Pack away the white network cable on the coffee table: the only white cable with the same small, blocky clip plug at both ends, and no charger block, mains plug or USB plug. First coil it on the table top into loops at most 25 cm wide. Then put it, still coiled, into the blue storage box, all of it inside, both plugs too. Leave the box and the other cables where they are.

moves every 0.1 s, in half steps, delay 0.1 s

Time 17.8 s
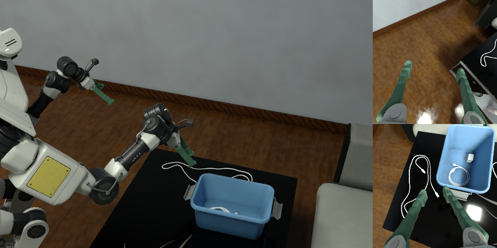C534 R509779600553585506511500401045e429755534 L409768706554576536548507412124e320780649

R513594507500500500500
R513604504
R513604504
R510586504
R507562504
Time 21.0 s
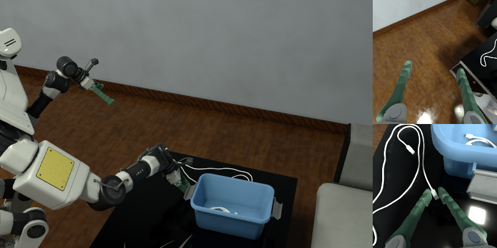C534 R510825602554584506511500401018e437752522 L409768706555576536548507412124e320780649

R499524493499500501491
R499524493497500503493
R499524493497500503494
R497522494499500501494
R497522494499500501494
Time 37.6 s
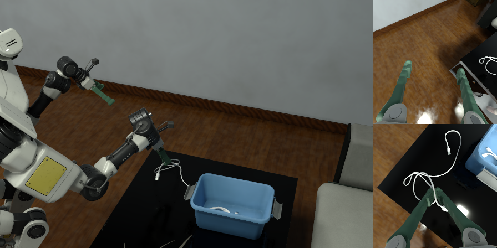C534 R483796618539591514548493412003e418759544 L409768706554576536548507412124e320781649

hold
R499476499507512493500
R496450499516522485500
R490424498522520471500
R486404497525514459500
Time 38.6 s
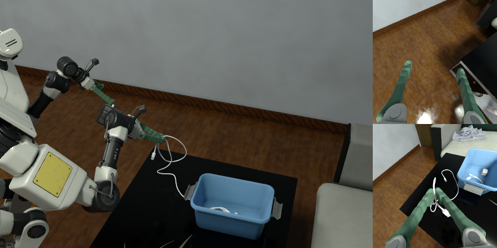C534 R478763617578556529535500406003e433756523 L409768706554576536548507412124e320781649

R482392495510498473500e517480506
R482392495510496479500e504490510
R479392495513494482500e504490513
R477392497513494482500
R479392495512494483500
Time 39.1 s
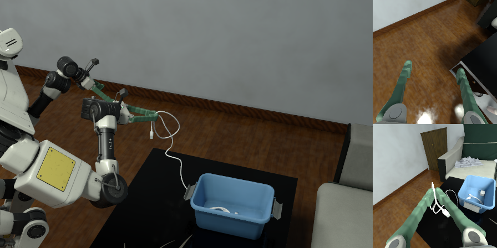C534 R472734615587532537538502408003e438751524 L409768706554576536548507412124e320780649

R477392494513494485500
R475394494513494485500
R473392495513494482500
R473392495516494482500
R473394495517494483500
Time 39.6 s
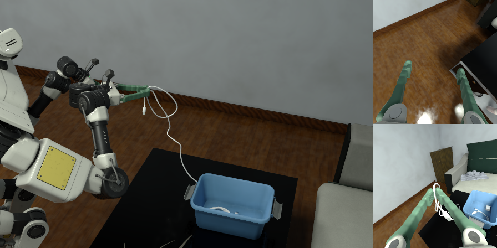C534 R466704614588514545545507411003e438747530 L409768706554576536548507412124e320780649

R475392494519494485500
R472392494521492488500
R472396494523492489500
R476410495519492490500
R479424495516492493500
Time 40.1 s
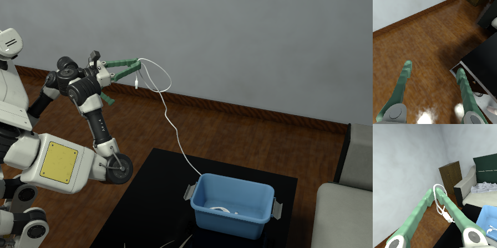C534 R458675612585495552552517416003e442738539 L409768706554576536548507412124e320780649

R482434495516492496500
R483440497514494497500
R489464497509496497500
R496486499
hold
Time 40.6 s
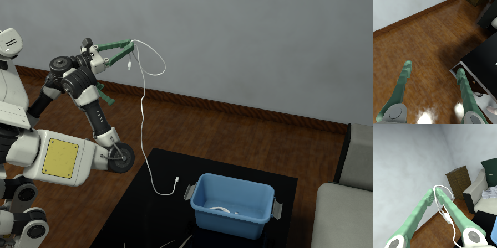C534 R453659611582486556557525422003e442733545 L409768706554576536548507412124e320780649

hold
hold
hold
hold
hold
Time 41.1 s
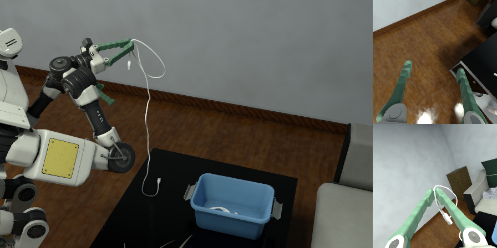C534 R454658611582485556558525422003e443732545 L409768706554576536548507412124e320780649

hold
hold
hold
hold
hold
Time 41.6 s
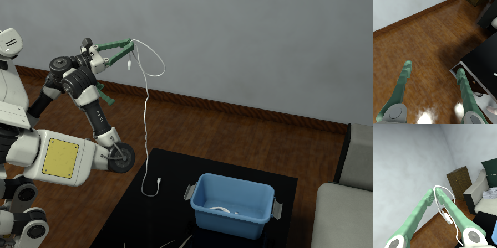C534 R454658611582485556558525422003e443732545 L409768706554576536548507412124e320780649

hold
hold
hold
hold
hold
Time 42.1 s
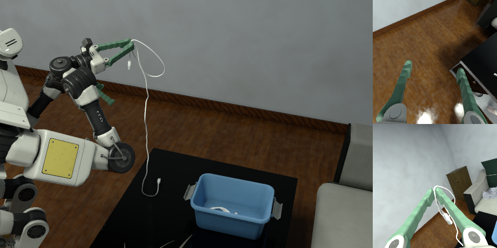C534 R454658611582485556558525422003e443732545 L409768706554576536548507412124e320780649

hold
hold
hold
hold
hold
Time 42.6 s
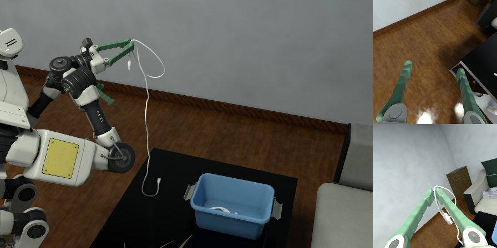C534 R454658611582485556558525422003e443732545 L409768706554576536548507412124e320780649

hold
hold
hold
hold
hold
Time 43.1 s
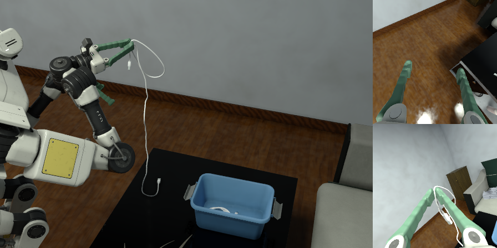C534 R454658611582485556558525422003e443732545 L409768706554576536548507412124e320780649

hold
hold
hold
hold
hold
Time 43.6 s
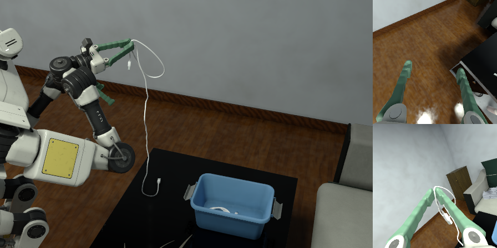C534 R454658611582485556558525422003e443732545 L409768706554576536548507412124e320780649

hold
R490510507513492510500
R478524518526484525500
R475536538540478542500
R482544556547476555500
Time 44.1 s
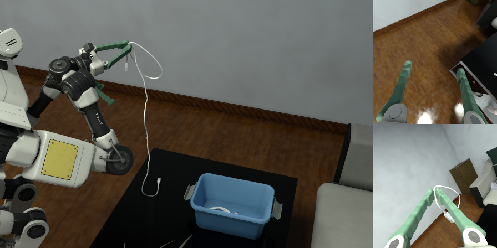C534 R450662614579488560559543432003e441735545 L409768706554576536548507412124e320780649

R496552568546480564500
R512556570543484570500
R533558566538494571500
R553562558534504570500
R570562544529512567500
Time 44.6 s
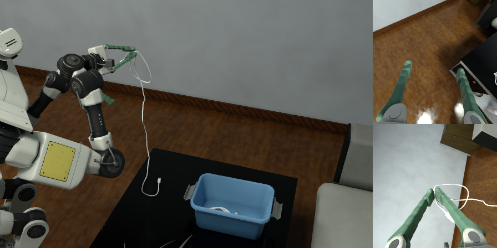C534 R454676632572510569520592465003e433742550 L409768706554576536548507412124e320780649

R583562526526520564500
R588562504527528560500
R591562487527534557500
R587564477527536554500
R578568475530536551500
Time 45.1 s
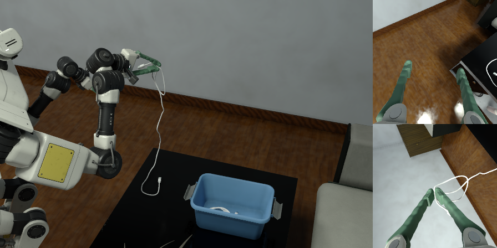C534 R477694635573537558459591493003e430743552 L409768706554576536548507412124e320780649

R569568464533538549500
R557566453535538547500
R542566446536540543500
R528568443539540540500
R514568439542542538500
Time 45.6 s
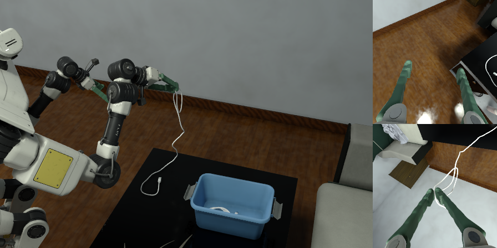C534 R492712624571553546430559540003e429748546 L409768706554576536548507412124e320780649

R502568439543542536500
R488568445543542536500
R480568450545542538500
R471568458545542538500
R462570467545542538500
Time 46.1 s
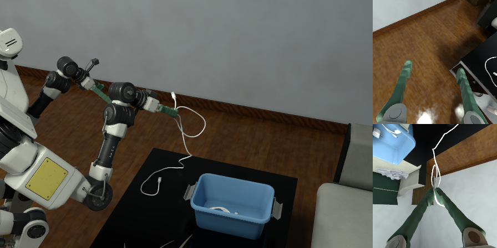C534 R490731609568559543442509581003e423761532 L409768706554576536548507412124e320780648

R458570477545544538500
R458568485543546536500
R458568496540546536500
R459572506540546536500
R462572515540546539500
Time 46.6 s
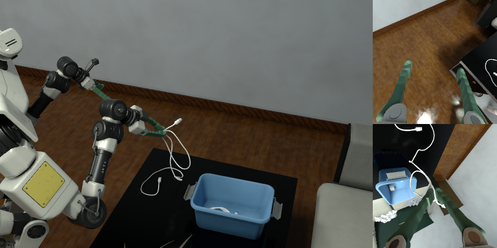C534 R479750605564565539486459590003e420767516 L409768706554576536548507412124e320780648

R466570519540548539500
R470570526538550539500
R478570529533552537500
R485570534532554536500
R491570537529556536500
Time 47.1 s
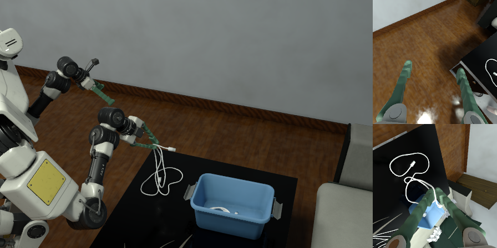C534 R471770611557575534544437564003e421767513 L409768706554576536548507412124e320780649

R498570535526556536500
R505572534525558534500
R514572531519562531500
R519572529515564530500
R525572523512566530500
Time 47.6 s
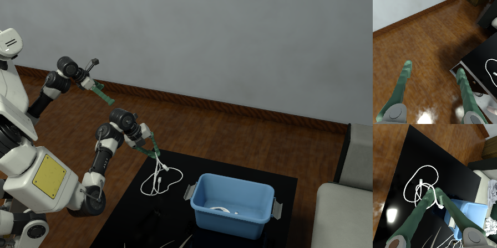C534 R473790620547585522586450512003e418766527 L409768706554576536548507412124e320780649

R531572518511566526500
R531568512508562520500
R532564508505556514500
R531560501501534507500
R531556495497512500500
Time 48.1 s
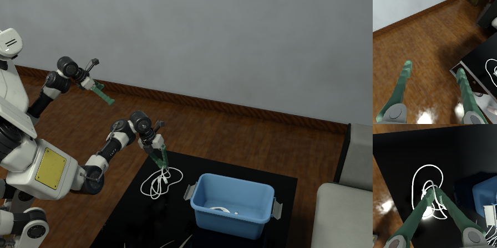C534 R481809624536593505586469459003e414760548 L409768706554576536548507412124e320780649

R528554489496502499500e493500507
R526550489
R521544488500498497500
R513532490501498496500
R507518493
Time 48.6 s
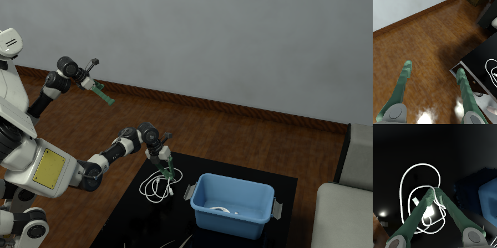C534 R487822622536593502584468457003e412759552 L409768706554576536548507412124e320780649

hold
hold
hold
hold
R500498500500500500540
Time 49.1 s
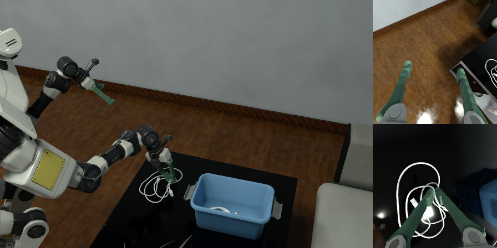C534 R488823621537593502584467457003e411760551 L409768706554576536548507412124e320780649

R500498500500500500540
R500498500500500500540
R500496500500500500540
R500488500500500500540
R500466500500500500540
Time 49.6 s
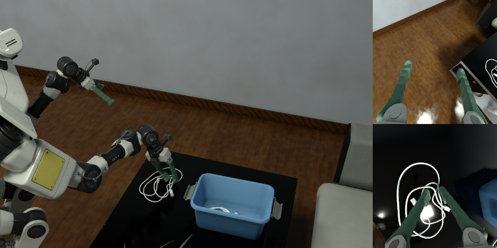C534 R488823621537593502584467457033e411760551 L409768706554576536548507412124e320780649

R497442503500494500530
R484430512489462500500
R467432521476428501500
R459448523467408501500
R456466523466400499500
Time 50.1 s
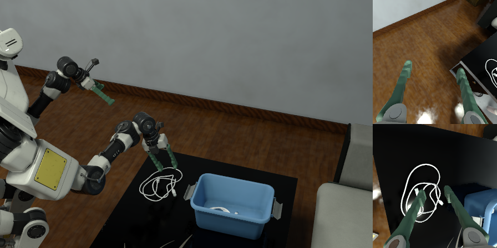C534 R483807624537593506593464494059e415759547 L409768706554576536548507412124e320780648

R454478525468398498500
R453482526469398499500
R453482526470398498500
R454482525470398495500
R456484526472398494500
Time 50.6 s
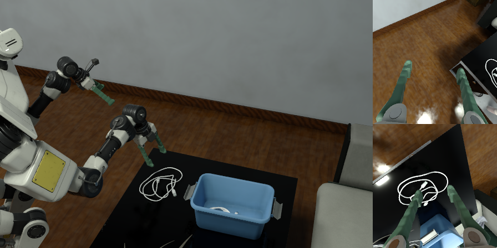C534 R470800631532594510552473581070e413761546 L409768706554576536548507412124e320780649

R456484526475400494500
R464488521480418494500
R473492515486442497500
R487496507493470498500
hold
